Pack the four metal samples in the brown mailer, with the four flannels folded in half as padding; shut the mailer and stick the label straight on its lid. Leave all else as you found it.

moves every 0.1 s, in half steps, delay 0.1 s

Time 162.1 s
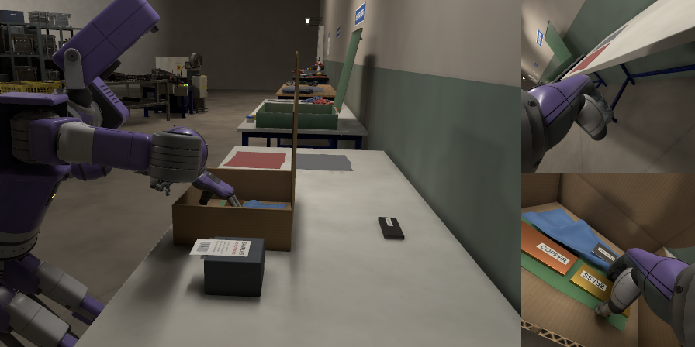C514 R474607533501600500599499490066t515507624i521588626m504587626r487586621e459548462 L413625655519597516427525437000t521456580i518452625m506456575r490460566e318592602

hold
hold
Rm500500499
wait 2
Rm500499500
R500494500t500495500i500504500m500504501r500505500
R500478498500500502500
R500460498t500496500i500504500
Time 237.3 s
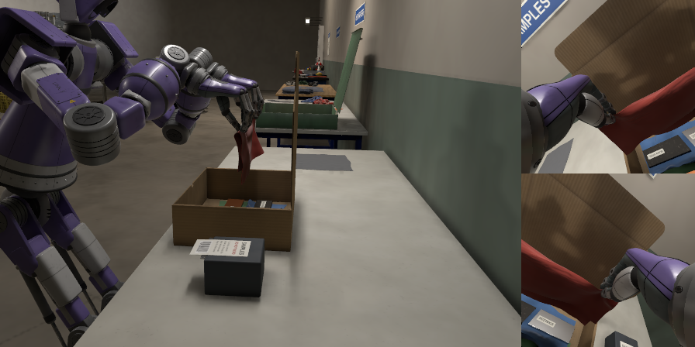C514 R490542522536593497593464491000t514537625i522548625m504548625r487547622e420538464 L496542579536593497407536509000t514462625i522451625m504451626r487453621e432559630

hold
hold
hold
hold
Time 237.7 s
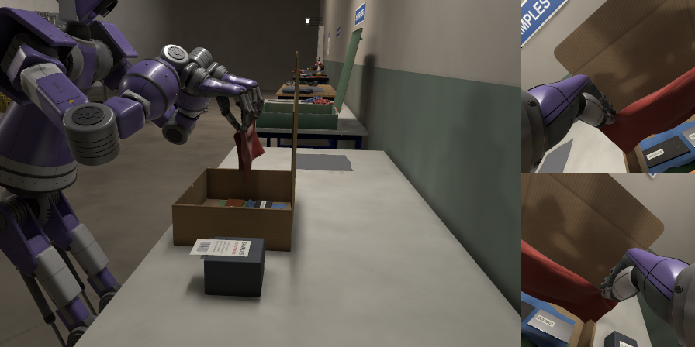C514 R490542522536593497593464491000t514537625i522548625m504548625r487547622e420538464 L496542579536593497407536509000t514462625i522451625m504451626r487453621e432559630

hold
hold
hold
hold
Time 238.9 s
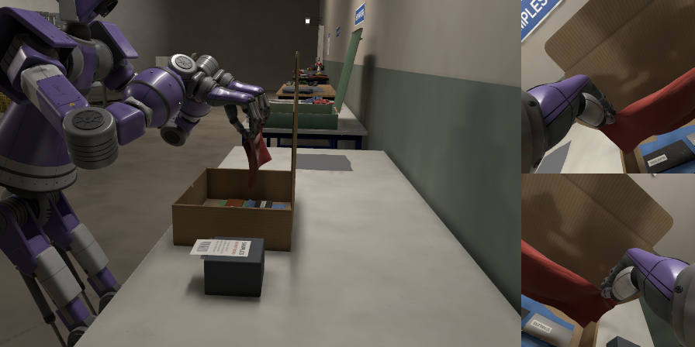C514 R496547521537593497592462491000t514537625i522548625m504548625r487547622e419540464 L502547578537593497408537509000t514462625i522451625m504451626r487453621e430561630

R536538495500500496500 L538538495498500496500
R536538495500500494500 L536540495498500494500
R532540496 L532542496
R528542496 L530542498500500496500
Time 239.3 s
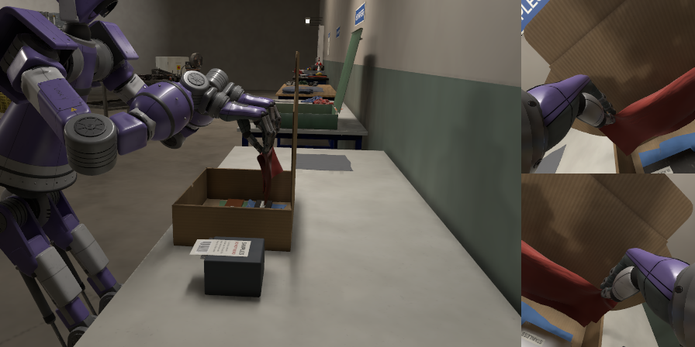C514 R504555520541591496591459491000t514537625i522548625m504548625r487547622e418543466 L510556577540591496409541509000t514462625i522451625m504451626r487453621e428563629

R524544496500500498500e496510506 L524544498
R522548498e496512506 L520548498
R518546499500500498500e497514508 L518544497
R514542499 L514540497
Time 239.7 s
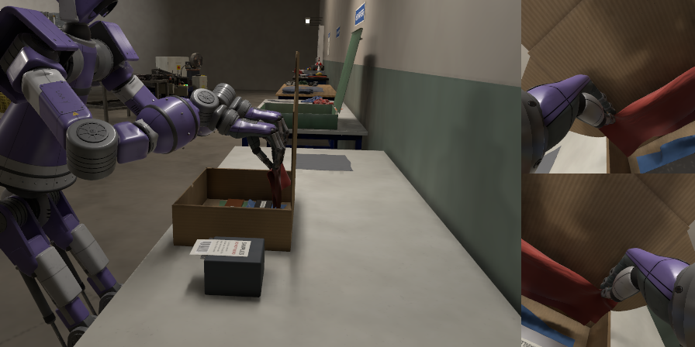C514 R510567519542591496590458491000t514537625i522548625m504548625r487547622e418547468 L516567576542591496410542509000t514462625i522451625m504451626r487453621e425566628

R510530497 L510530499
R506522498 L508522499
R504510500 L504512500
hold
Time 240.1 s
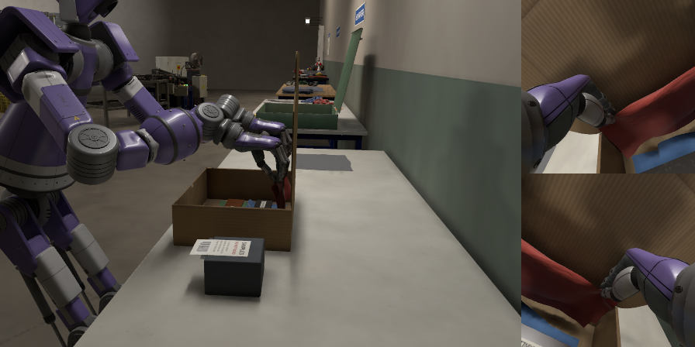C514 R512573519542591496590458491000t514537625i522548625m504548625r487547622e417549469 L518573576542591496410542509000t514462625i522451625m504451626r487453621e424567628

hold
hold
hold
R494508500500500502500 L494506500500500502500
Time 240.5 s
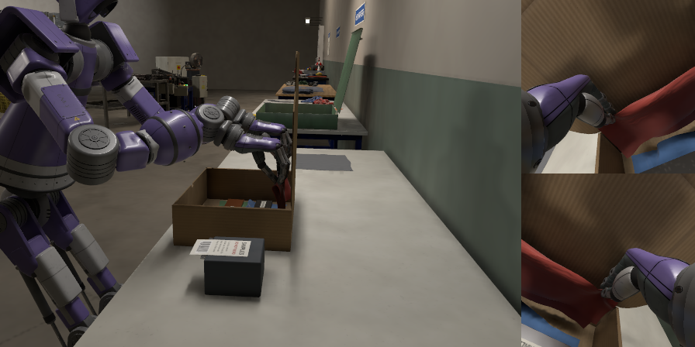C514 R513573519542591496590458491000t514537625i522548625m504548625r487547622e417549469 L518573576542591496410542509000t514462625i522451625m504451626r487453621e424567628

R488516501 L488514501
R482524501500500504500 L482522501500500504500
R476530502500500506500 L478528502500500506500
R476530502501500508500 L476530502500500506500
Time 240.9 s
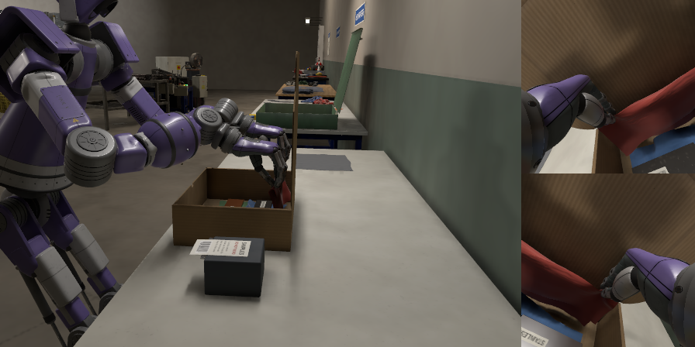C514 R509577519540592496591460491000t514537625i522548625m504548625r487547622e415551469 L515577576540592496409540509000t514462625i522451625m504451626r487453621e421568629

R474532502501500508500 L474532502501500508500e485506511
R474530502501500508500 L474530504501500508500
R474530502501500508500 L474530504501500508500
R474530504501500510500 L474530502501500510500
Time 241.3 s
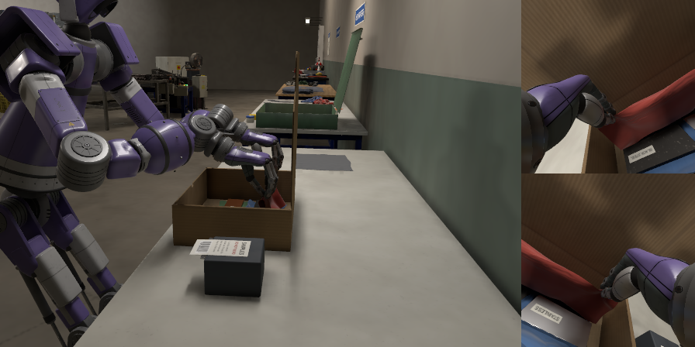C514 R504584520534594497593465491000t514537625i522548625m504548625r487547622e412553468 L509584577535594496407535509000t514462625i522451625m504451626r487453621e417570631

R474528504501500510500e494502496 L474530502503500510500
R474528502501500510500e492502495 L474528502503500510500
R474530502501500510500e490504497 L474528502501500510500
R474530502501500510500e490506497 L474528502501500508500
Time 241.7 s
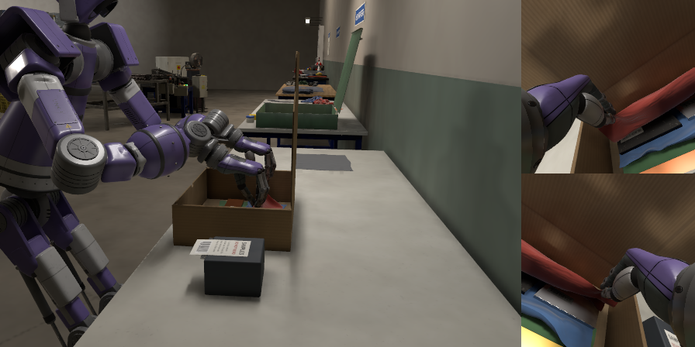C514 R498590520527596497596472491000t514537625i522548625m504548625r487547622e410554467 L503590577528596498404528510000t514462625i522451625m504451626r487453621e414571632

R474528502501500508500e488506497 L474530504501500508500
R472528502501500508500e488508497 L472530504501500508500
R472528504501500508500e488508497 L472526502501500508500
R474526504500500506500e488508499 L474526502501500508500
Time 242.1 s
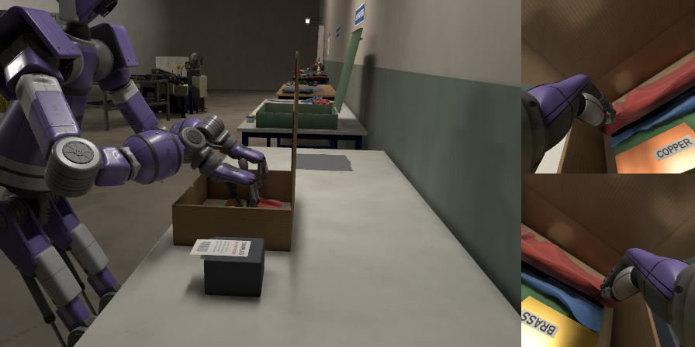C514 R491597521521598498597479490000t514537625i522548625m504548625r487547622e407556467 L497597578522598498403522510000t514462625i522451625m504451626r487453621e410573633

R478522502500500504500e488506499 L480522502500500506500
R482518501500500504500 L482518501500500504500
R488512501500500504500 L488512501
R494506500 L494506500500500502500
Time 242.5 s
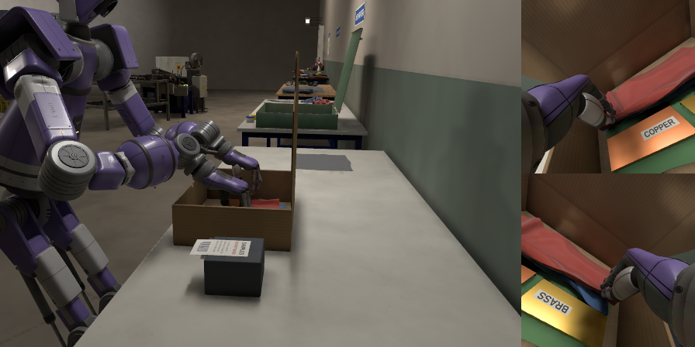C514 R487601522518598498598482490000t514537625i522548625m504548625r487547622e405556467 L493601578518598498402518510000t514462625i522451625m504451626r487453621e407574634

hold
hold
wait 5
Rt503517494i498493497m500498498r500501500 Lt502484494i498509496m501503498r500498500
Rt502505498i499505501m500508501r500509501 Lt501497498i499497500m500493500r499491501
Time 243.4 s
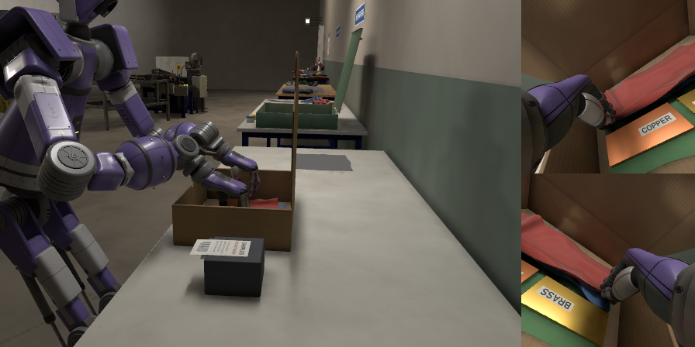C514 R486602522517598498598483490000t514537625i522548625m504548625r487547622e405557467 L492602578517598498402517510000t514462625i522451625m504450626r487453621e407574634

Rt501487499i500520502m500519501r499524502 Lt501514500i500482502m500477502r498476501
Rt502479500i500527502m500528501r499525500 Lt501522500i500471501m500474501r499473501
Rt501478500i500522499r501518499 Lt501523500i500476499m500481499r501482500
Rt500487500i500515498r501509499 Lt500513499m500491498r502490499
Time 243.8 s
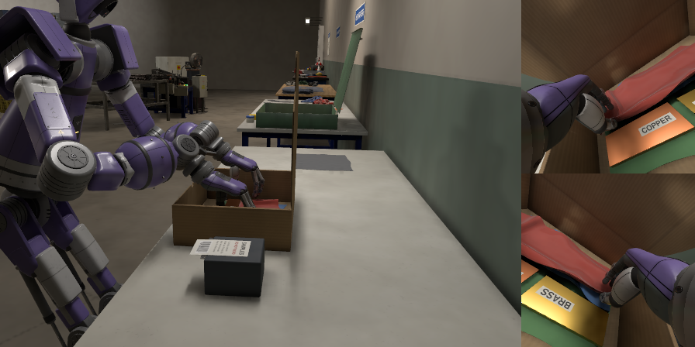C514 R486602522517598498598483490030t515524625i521568627m504570626r486570623e405557467 L492602578517598498402517510033t515476625i522430627m504428627r486429623e407574634

Rr501506499 Lr501495499
Rt500499500 Lt500501500i500499500m500498500
Rr500503500
hold
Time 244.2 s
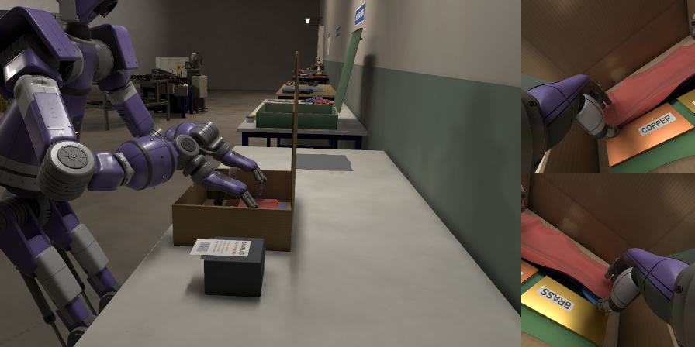C514 R486602522517598498598483490047t515516624i521578625m504578626r487578622e405557467 L492602578517598498402517510047t515484624i521422625m504422625r487422622e407574634

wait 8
R500488500 L500488502
R498472500500500502500 L498472502500500502500
R496456498502500504500 L496456502500500504500
R494448498502502506500 L494448500500500506500
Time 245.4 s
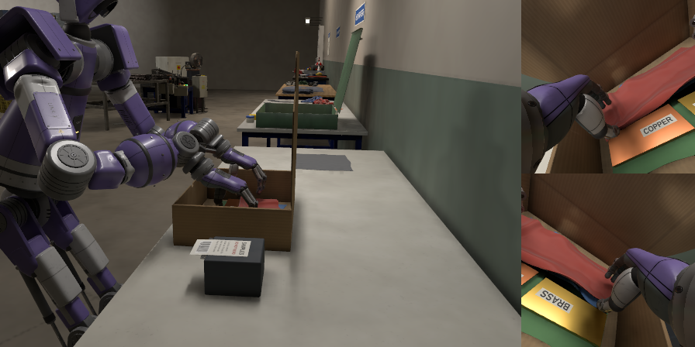C514 R486599522517599498598483490047t515516624i521578625m504578626r487578622e405556466 L492599579517599498402517510047t515484624i521422625m504422625r487422622e408573634

R492442499 L492442501
R486444501e513478489 L488444501
R484444501 L482444503
R482444501 L480444502
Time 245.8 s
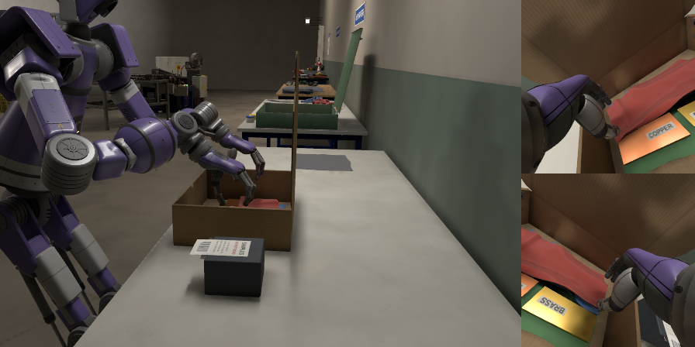C514 R484587522515599499598485489047t515516624i521578625m504578626r487578622e407552464 L490587579514599498402515510047t515484624i521422625m504422625r487422622e412572634

R480444502 L482444501
R480448504 L482448501500500502500e524486500
R484452501 L482452501
R484456501 L484456501
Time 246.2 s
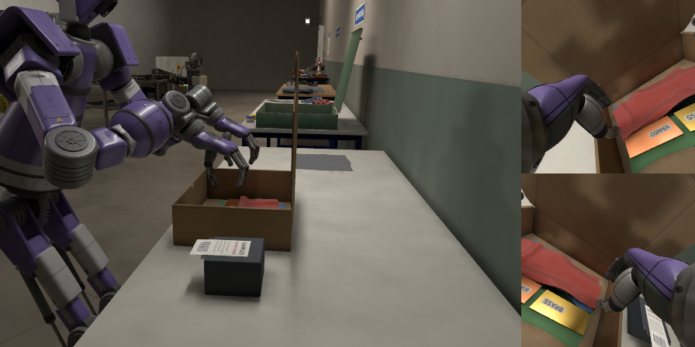C514 R480575522515599499598485489047t515516624i521578625m504578626r487578622e409548462 L486575579514599498402514510047t515484624i521422625m504422625r487422622e415570634

R488466501 L488466501
R492476501 L492476501
R496488500 L496488500
hold
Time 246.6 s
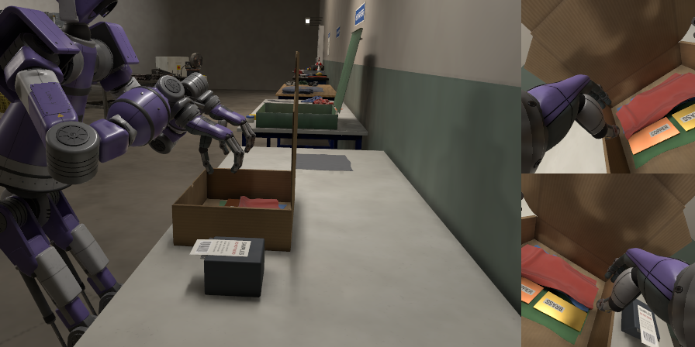C514 R477567522514599499598486489047t515516624i521578625m504578626r487578622e411546462 L483567580514599498401514510047t515484624i521422625m504422625r487422622e419568633

hold
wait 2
B500502500
B500504500
B501505500
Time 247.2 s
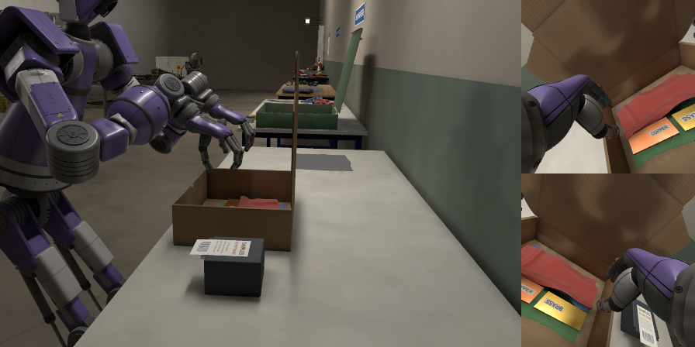C514 R477567522514599499598486489047t515516624i521578625m504578626r487578622e411546462 L483567580514599498401514510047t515484624i521422625m504422625r487422622e419568634

B501507500
R500500500 B501509500
B502511500
B502513500
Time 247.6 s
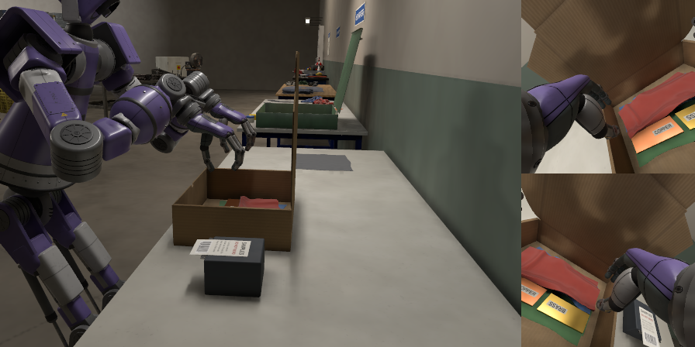C514 R477567525514599499598486489047t515516624i521578625m504578626r487578622e412546465 L483567583514599498401514510047t515484624i521422625m504422625r487422622e420568636

B502514500
B502516500
B502517500
B503519499
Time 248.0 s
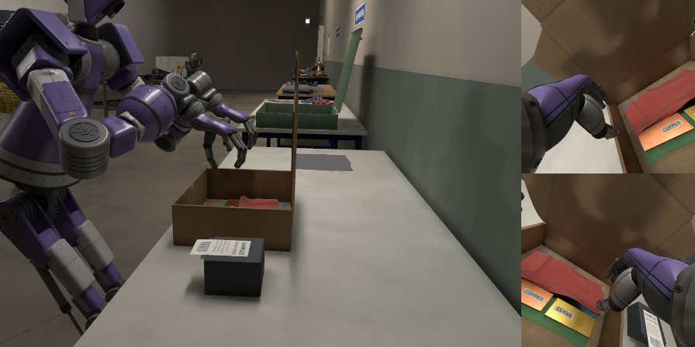C514 R479567532514599499598486489047t515516624i521578625m504578626r487578622e414546473 L485567590514599498401514510047t515484624i521422625m504422625r487422622e422568644

B503521499
B503523500
B503524500
B503525500
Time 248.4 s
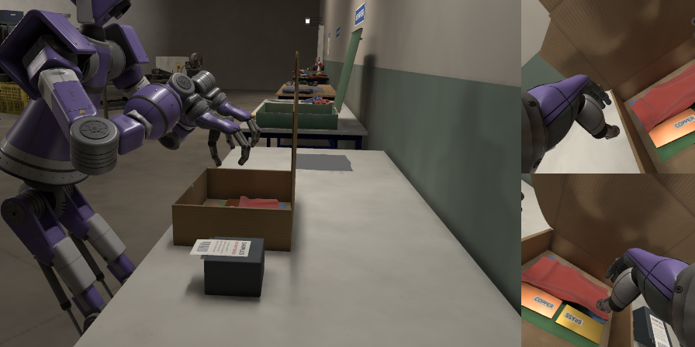C514 R481567542514599499598486489047t515516624i521578625m504578626r487578622e416546482 L487567599514599498401514510047t515484624i521422625m504422625r487422622e424568654

B504527500
B504528500
B504529500
B504530499
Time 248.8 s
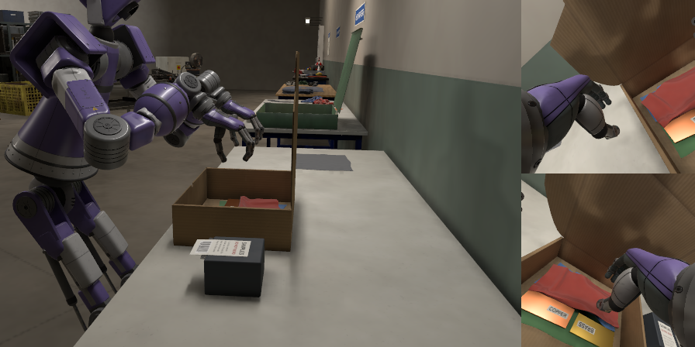C514 R484567552514599499598486489047t515516624i521578625m504578626r487578622e418546491 L490567609514599498401514510047t515484624i521422625m504422625r487422622e426568663

B504531499
B504533500
B505534500
B505535500
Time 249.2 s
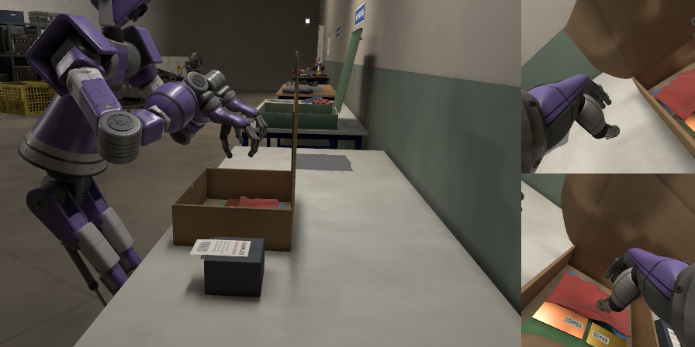C514 R487567567514599499598486489047t515516624i521578625m504578626r487578622e422546508 L493567624514599498401514510047t515484624i521422625m504422625r487422622e430568680

B505536500
B505536500
B505538499
B505538499
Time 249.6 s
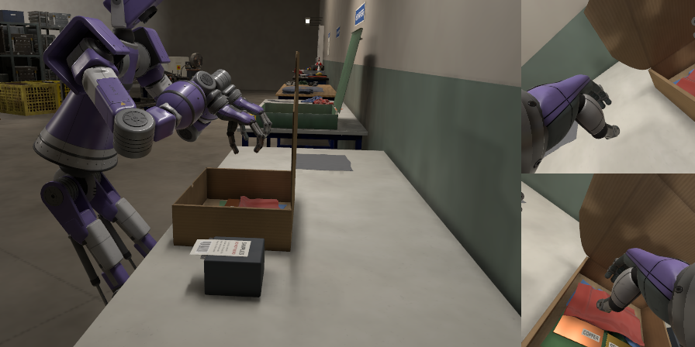C514 R491567582514599499598486489047t515516624i521578625m504578626r487578622e426546524 L497567640514599498401514510047t515484624i521422625m504422625r487422622e434568695

B505539500
B506539500
B506539500
B505540499
